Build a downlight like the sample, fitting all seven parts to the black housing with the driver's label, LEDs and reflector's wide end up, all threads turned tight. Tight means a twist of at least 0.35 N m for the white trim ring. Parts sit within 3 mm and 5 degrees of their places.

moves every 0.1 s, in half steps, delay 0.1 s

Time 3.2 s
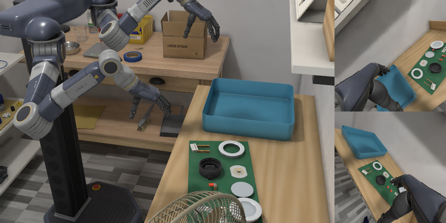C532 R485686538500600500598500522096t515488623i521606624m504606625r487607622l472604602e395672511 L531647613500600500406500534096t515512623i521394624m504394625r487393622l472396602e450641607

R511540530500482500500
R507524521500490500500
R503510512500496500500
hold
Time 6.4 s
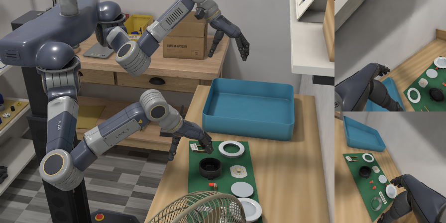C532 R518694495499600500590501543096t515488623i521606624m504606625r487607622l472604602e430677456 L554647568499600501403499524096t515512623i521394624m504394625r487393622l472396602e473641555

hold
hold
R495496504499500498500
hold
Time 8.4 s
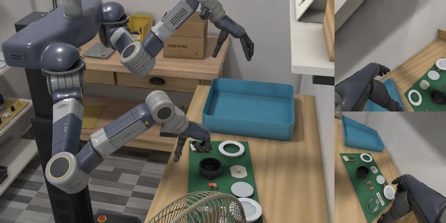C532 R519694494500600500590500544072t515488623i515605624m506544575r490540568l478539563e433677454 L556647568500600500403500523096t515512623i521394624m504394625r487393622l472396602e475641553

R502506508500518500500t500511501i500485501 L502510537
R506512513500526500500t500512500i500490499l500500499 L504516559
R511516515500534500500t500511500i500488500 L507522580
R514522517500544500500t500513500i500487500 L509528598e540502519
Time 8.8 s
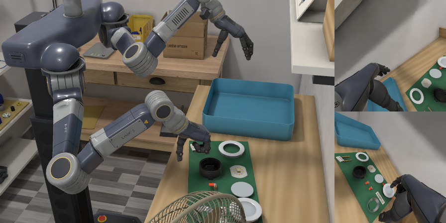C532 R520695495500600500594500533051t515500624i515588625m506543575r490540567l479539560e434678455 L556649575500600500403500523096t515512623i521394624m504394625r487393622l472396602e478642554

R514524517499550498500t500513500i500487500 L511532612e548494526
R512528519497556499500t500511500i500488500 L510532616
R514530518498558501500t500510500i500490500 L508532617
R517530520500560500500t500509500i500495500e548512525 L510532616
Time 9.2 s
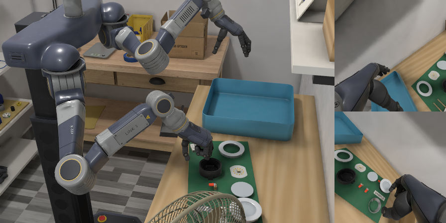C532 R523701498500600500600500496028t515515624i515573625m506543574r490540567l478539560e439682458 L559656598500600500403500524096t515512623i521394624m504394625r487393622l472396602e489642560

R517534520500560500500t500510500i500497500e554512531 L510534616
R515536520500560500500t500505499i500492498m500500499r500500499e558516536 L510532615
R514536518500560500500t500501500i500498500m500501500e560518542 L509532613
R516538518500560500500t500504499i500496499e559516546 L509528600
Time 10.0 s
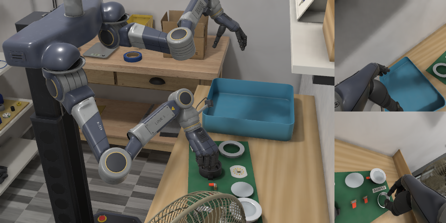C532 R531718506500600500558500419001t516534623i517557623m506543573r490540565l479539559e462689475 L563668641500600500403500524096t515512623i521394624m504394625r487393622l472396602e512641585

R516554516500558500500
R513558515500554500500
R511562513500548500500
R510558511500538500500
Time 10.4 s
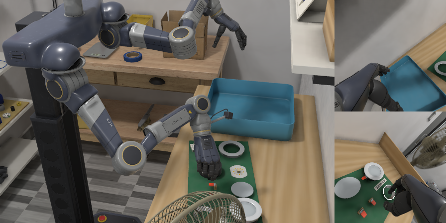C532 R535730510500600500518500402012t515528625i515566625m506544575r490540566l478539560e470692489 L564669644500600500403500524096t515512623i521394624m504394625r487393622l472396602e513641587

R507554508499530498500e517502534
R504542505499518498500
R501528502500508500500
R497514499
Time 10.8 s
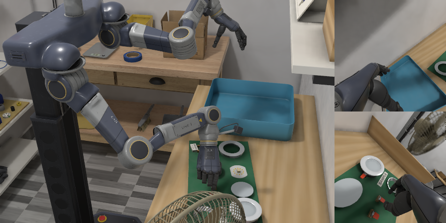C532 R537742512500600499495499400012t515528625i515566625m506544575r490540566l478539560e473694496 L564669644500600500403500523096t515512623i521394624m504394625r487393622l472396602e513641587

hold
hold
R498498501
hold
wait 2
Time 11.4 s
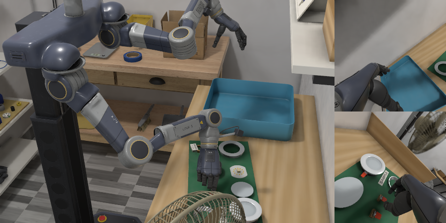C532 R537744512499600500494500400012t515528625i515566625m506544575r490540566l478539560e473694497 L564669644500600500403500524096t515512623i521394624m504394625r487393622l472396602e513641587

hold
hold
R497500499 L496498499
R499500496
L496498499
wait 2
R498514501501502497500
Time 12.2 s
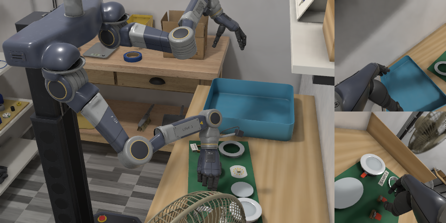C532 R537744511499600500494500400012t515528625i515566625m506544575r490540566l478539560e473694497 L563669644500600500403500523096t515512623i521394624m504394625r487393622l472396602e513641587

R498528501
R496530499
R496524499t500506500i500498501
R497514499t500507500i500497501
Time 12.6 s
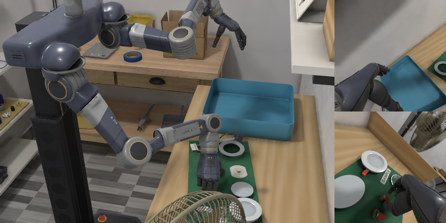C532 R537749511500600500493500400012t515528625i515566625m506544575r490540566l478539560e472695498 L564669644500600500403500523096t515512623i521394624m504394625r487393622l472396602e513641587

R498506501t500506500i500496500
Rt500506500i500493500
Rt500500499i501494500
Ri501494500
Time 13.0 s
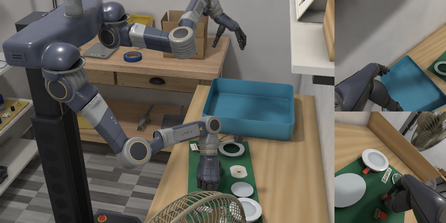C532 R537751511500600500493500400003t515535625i515560626m506544575r490540566l478539560e472696498 L563669644500600500403500523096t515512623i521394624m504394625r487393622l472396602e513641587

Rt500505499i500496499
Rt501511498i501493498m500500497r500500498l501500498
Rt501512497i501493497r500500497
R497498499m500500497r500500497l501501497
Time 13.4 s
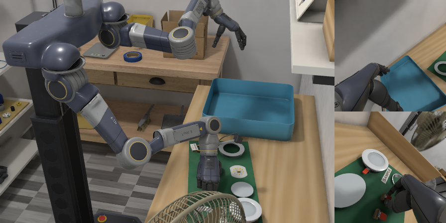C532 R537751511500600500493500400001t515535625i516558626m506544573r490540565l479539559e472696498 L563669644500600500403500523096t515512623i521394624m504394625r487393622l472396602e513641587

R497490499i501492497m500500497r500500497
R497482499m500500497r500500497l501500498
R498476501499496498500m500500497r500500497l500500498
R497474503499490498500
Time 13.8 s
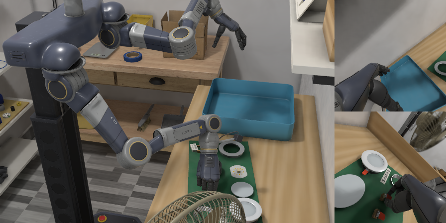C532 R537749511501600500494500400001t515536624i516559626m506544569r490540562l479540556e472696498 L564669644500600500403500523096t515512623i521394624m504394625r487393622l472396602e513641587

R497474509500474500500t501509498m500500497r500501497l500500498
R499478517498460501500e493496477
R500482525498446501500m500500497r500501498l500501498e488496470
R499484530499434503500e481498466
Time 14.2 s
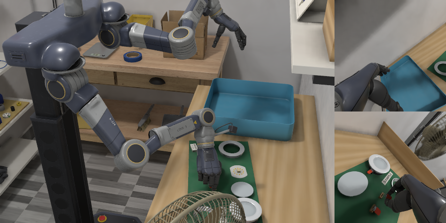C532 R537744514501600499517499401001t515536625i516559626m506544566r490541559l479540554e470696494 L563669644500600500403500523096t515512623i521394624m504394625r487393622l472396602e513641587

R497488530499428503500m500500497r500501498e476498464
R498490532500428500500e474496460
R498492532500428500500e476494459
R498494532499428503500e477490461
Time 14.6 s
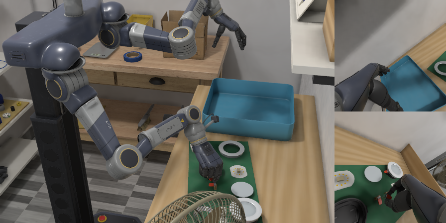C532 R537741521500600499565499424001t515536625i516559626m507544563r490542557l478541552e466695487 L563669644500600500403500523096t515512623i521394624m504394625r487393622l472396602e513641587

R498496532499428503500e479486461
R498498532501430502500e481484462
R498502526501438502500e485484467
R499502521500448500500e490484474
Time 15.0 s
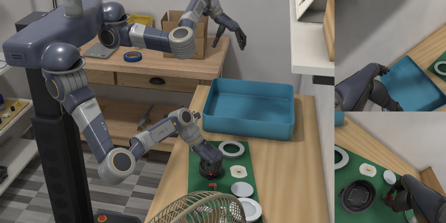C532 R537741528499600497595500468001t515536625i516559626m507544563r490542557l478541552e461692478 L563669644500600500403500523096t515512623i521394624m504394625r487393622l472396602e513641587

R499506517502462499500e494488483
R499508511502476499500
R497506505500490500500
hold
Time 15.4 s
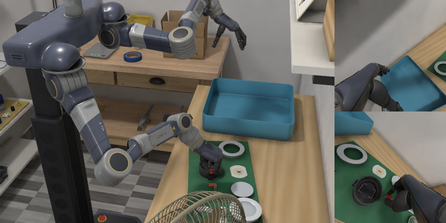C532 R537742531500600497600500493001t515536625i516559626m507544563r490542557l478541552e459690474 L563669644500600500403500523096t515512623i521394624m504394625r487393622l472396602e513641587

R497500499500500500500
hold
hold
R498498501
hold
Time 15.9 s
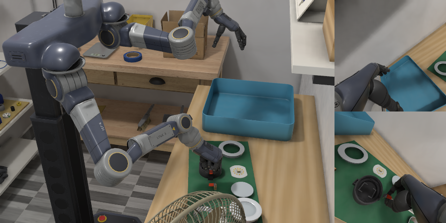C532 R537743531499600497600500493001t515536625i516559626m507544563r490542557l478541552e459690474 L563669644500600500403500523096t515512623i521394624m504394625r487393622l472396602e513641587

hold
R499504503503504497500
R497512503504508492500
R496518501
R497522503501502497500
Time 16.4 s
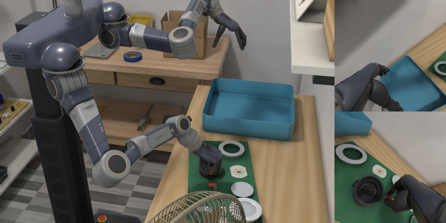C532 R537744532502600499599498490001t515536625i516559626m507544563r490542557l478541552e458692474 L563669644500600500403500523096t515512623i521394624m504394625r487393622l472396602e513641587

R498522501
R498516501
hold
hold
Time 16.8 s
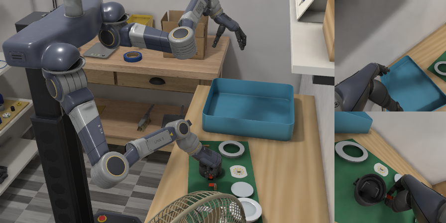C532 R537749532503600499599497489001t515536625i516559626m507544563r490542557l478541552e456694476 L564669644500600500403500523096t515512623i521394624m504394625r487393622l472396602e513641587

hold
R497504499
R497508499t501507498i501493498r500501500l500501499
R498506501t500502499i500498499l500501500
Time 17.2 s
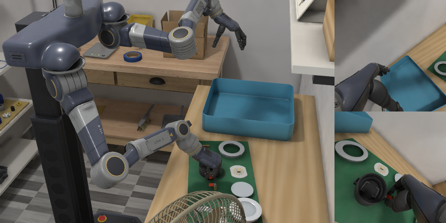C532 R537749532503600499599497489001t515536625i516559626m507544563r490542557l478541552e456694476 L563669644500600500403500523096t515512623i521394624m504394625r487393622l472396602e513641587

R498502501t500499500i500501500r500499500l500500501
Rt500498500i500502500r500499500l500499501
Rt500497500i500503500l500499500
Rt500496500i499504500
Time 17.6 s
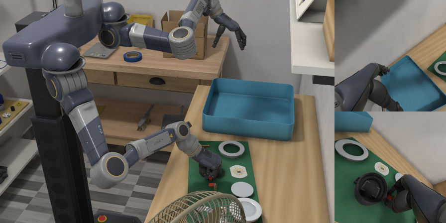C532 R537750532503600499599497489004t515534625i516561626m507544563r490541557l478541553e456694476 L563669644500600500403500523096t515512623i521394624m504394625r487393622l472396602e513641587

Rt500495500m500501503r500499502l501499502
Rt500497500i500501500m500499504r500499506l501498503
R498496501m500499508l501499505
R498480501
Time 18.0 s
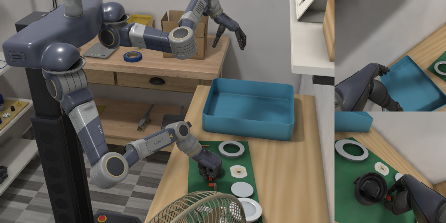C532 R537750532503600499599497489010t515529625i515565626m507544566r490540561l478539555e456694476 L563669644500600500403500523096t515512623i521394624m504394625r487393622l472396602e513641587

R498464501500496500500t500498500i500501500r500500502l500501503e511480488
R499462496500482500500m500500502r500500502l500500502
R499468492498462501500m500500502r500500502
R498476488499444503500m500500502r500500502
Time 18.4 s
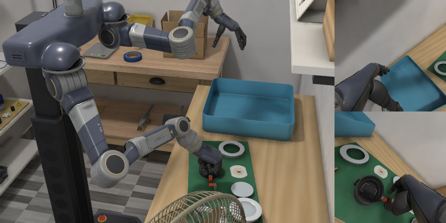C532 R537744531503600499600497499012t515528625i515565626m507543572r490540564l478539559e457691473 L563669644500600500403500523096t515512623i521394624m504394625r487393622l472396602e513641587

R498484488499432503500e509426449
R498490486501430502500
R498494486501432502500
R500494487500438500500
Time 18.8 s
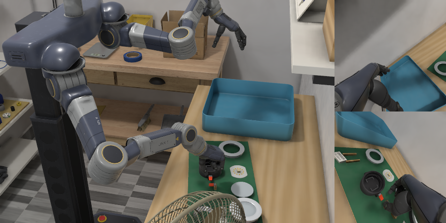C532 R537741528501600499588499547012t515528625i515566626m507543574r490540566l478539559e458677463 L563669644500600500403500523096t515512623i521394624m504394625r487393622l472396602e513641587

R503496489500440500500
R501498489501440502500
R499498490501434502500
R497500490501430502500
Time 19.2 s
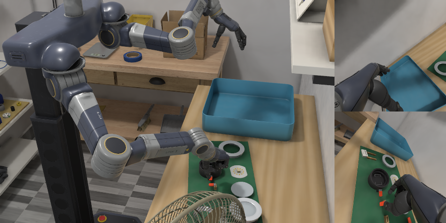C532 R538740526501600499558500581012t515528625i515566626m507543574r490540566l478539559e461669462 L563669644500600500403500523096t515512623i521394624m504394625r487393622l472396602e513641587

R499504492500434500500
R499508492500442500500
R498512494500456500500e535502531
R497512497500472500500e526500523
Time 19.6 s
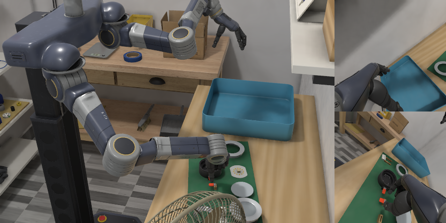C532 R538742524500600500516500599012t515528625i515566626m507543574r490540566l478539559e467674468 L564669644500600500403500523096t515512623i521394624m504394625r487393622l472396602e513641587

R497508497500486500500e515500514
hold
hold
hold
hold
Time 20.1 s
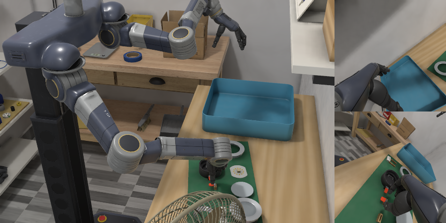C532 R538743523500600500506500600012t515528625i515566626m507543574r490540566l478539559e470674471 L563669644500600500403500523096t515512623i521394624m504394625r487393622l472396602e513641587

R499516503
R499532503
R498536501500498500500
R497528499t500506500i500494500
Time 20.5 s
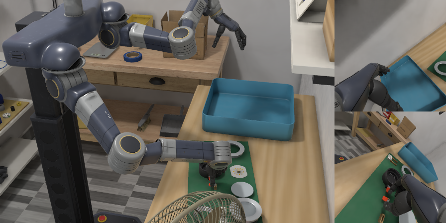C532 R538748523500600500506500600012t515528625i515566626m507543574r490540566l478539559e470675472 L563669644500600500403500523096t515512623i521394624m504394625r487393622l472396602e513641587

R498516501i500494500
Rt500507500i500494500
Rt500506500i501493500
Rt500501500
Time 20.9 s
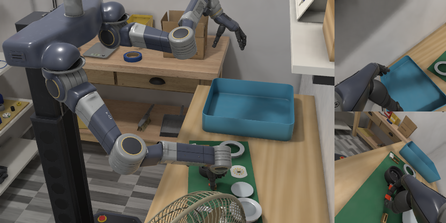C532 R538751523500600500505500600003t515533625i516559626m507543574r490540566l478539559e470678474 L563669644500600500403500523096t515512623i521394624m504394625r487393622l472396602e513641587

Rt501505498i501495498
Rt501510496i501491496m500500497r500500497l501501498
Ri501492496
Rt501511497i502490497m500500497r500500497l501500497
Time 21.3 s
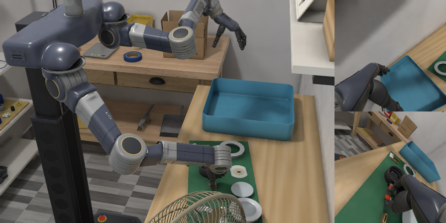C532 R538751523500600500506500600001t515534624i516557626m507543572r490540564l479540558e470678474 L563669644500600500403500523096t515512623i521394624m504394625r487393622l472396602e513641587

Rm500500497r500500497l500500498
R498490501t501510498m500500497l500500498
R498482501m500500497r500500497l500500498
R497474503500502500500
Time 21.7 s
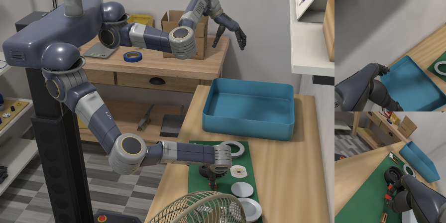C532 R538750523500600500506500600001t515534625i516557626m507544568r491540561l479540555e470677474 L564669644500600500403500523096t515512623i521394624m504394625r487393622l472396602e513641587

R498468507500508500500m500500497r499501497l500501498
R498462520500524500500e491482480
R498462534500540500500e485480473
R500468544500556500500m500501498r500501499l500501498e486480475
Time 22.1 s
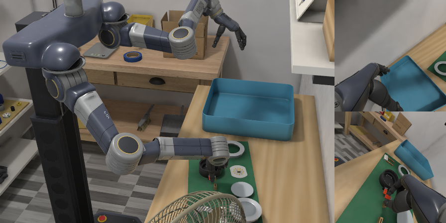C532 R538743526500600500518500598001t515535625i516557626m507544565r490541558l478541553e469674470 L564669644500600500403500523096t515512623i521394624m504394625r487393622l472396602e513641587

R500474552502564499500e491474480
R500482552502564499500
R499488549503558501500t502510497r500501499e515472500
R499492549503556501500e508510512
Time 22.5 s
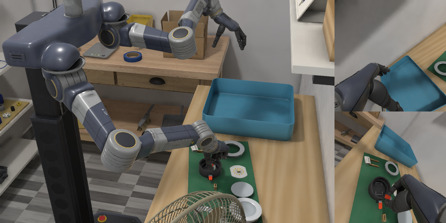C532 R539738537500600500560500580002t515535625i516557626m507545564r490542557l478542551e467668466 L563669644500600500403500523096t515512623i521394624m504394625r487393622l472396602e513641587

R498494551503558501500e499548523
R500496551502560499500e505558534
R502500552502564499500
R503504556503570501500
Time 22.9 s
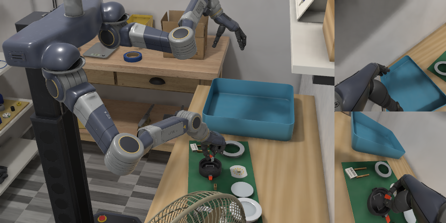C532 R539737548500600502588499548002t515535625i516558626m507545564r490542556l478542551e469675470 L563669644500600500403500523096t515512623i521394624m504394625r487393622l472396602e513641587

R503510554503568501500
R500516546500560500500e528538573
R500522532498544501500
R498524520501528502500
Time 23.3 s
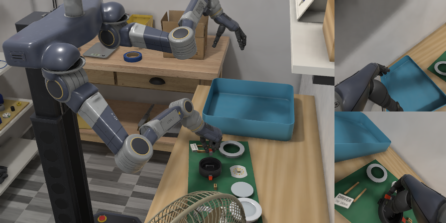C532 R540740559501600504600499504002t515535625i516558626m507545564r490542556l478542551e474686485 L564669644500600500403500523096t515512623i521394624m504394625r487393622l472396602e513641587

R497516509501514502500
hold
R497500499
R497500499499500498500
